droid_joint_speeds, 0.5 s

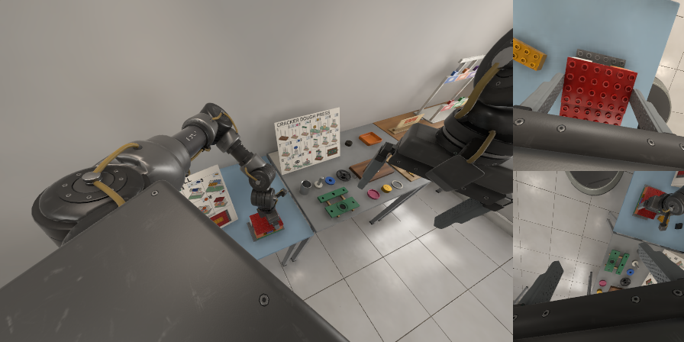R joints 156 3 -128 118 -29 44 -152, 383 -50 550, 0 0 -100, 0 100 0, 110. L joints 73 33 -123 111 -41 -37 -53, 419 204 82, 21 -12 -97, -49 -87 0, 95. Torso joints 834. Base. Camera 110 48 806, 50 40 -77, 62 -78 0

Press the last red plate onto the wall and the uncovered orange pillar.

[-0.01, -0.01, -0.01, -0.02, 0.00, 0.01, -0.01, 0.00, -0.04, 0.00, 0.00, -0.05, 0.04, 0.01, -0.06, 0.26, -0.001, 0.000, 0.000, 0.000]
